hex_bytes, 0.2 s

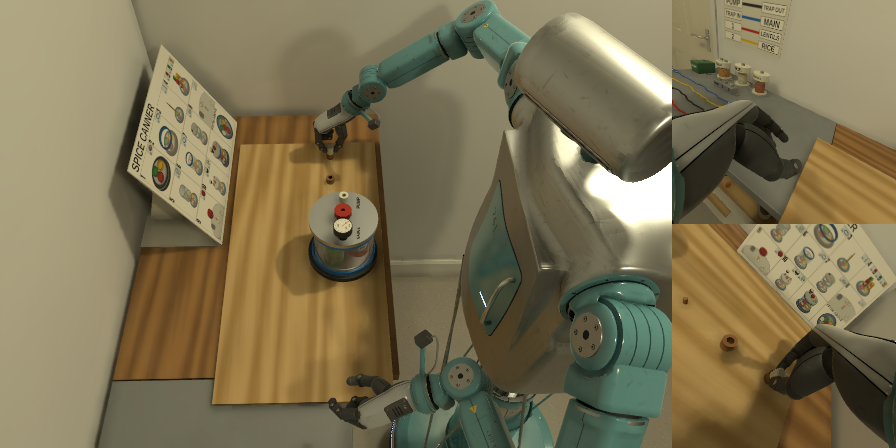R -26 1137 1136, 0 100 0, -100 0 -2, 3, tips 15 33 124, 16 59 125, 6 44 68. L 5 1029 431, -63 57 52, 64 0 77, 20, tips 15 -23 124, 15 -71 125, 7 -43 74. Base. Camera 1180, -1 79 62, 100 1 0

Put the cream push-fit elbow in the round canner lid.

8018037CE800800800FEF8008008008008008008018027E4800800800800800800CB8800800800800800800800800800800800800
